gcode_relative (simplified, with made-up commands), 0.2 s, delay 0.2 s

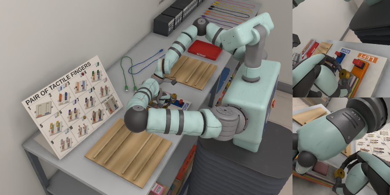R 474 57 906, 0 0 -100, 34 94 0, 9, tips 13 24 91, 16 53 92, 5 38 52. L 394 53 905, 0 0 -100, 32 95 0, 9, tips 16 -24 91, 17 -53 92, 6 -38 53. Base. Camera 11 926 1847, 36 -64 -68, -87 -50 1

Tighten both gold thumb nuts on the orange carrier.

T1 G91 G1 X-0.3 Y0.1 Z-1.0 A-0.4 B0.1 C11.5 S12.4
T1 M100 (thumb) 0.0 -2.2 0.2
T1 M100 (index) -0.3 2.7 0.3
T2 G91 G1 X0.7 Y1.2 Z0.2 A-0.1 B-0.1 C11.2 S12.7
T2 M100 (thumb) -0.3 2.5 0.3
T2 M100 (index) -0.1 -2.0 0.1
